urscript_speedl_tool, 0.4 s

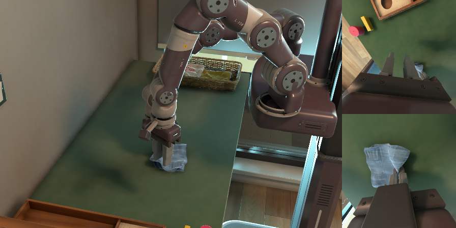R -25 920 1234, 8 100 0, -100 8 -4, 6. L -9 771 995, 0 100 0, -72 0 69, 28. Base. Camera 1744, 1 53 85, 100 -2 0

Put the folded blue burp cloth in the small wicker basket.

speedl(in_tool([-0.001, -0.033, -0.049, -0.16, 0.00, 0.00]), a=5) # right
rq_move(240) # right
speedl(in_tool([0.000, 0.000, 0.000, 0.00, 0.00, 0.00]), a=5) # left
rq_move(180) # left
set_base([0.000, 0.000, 0.000])
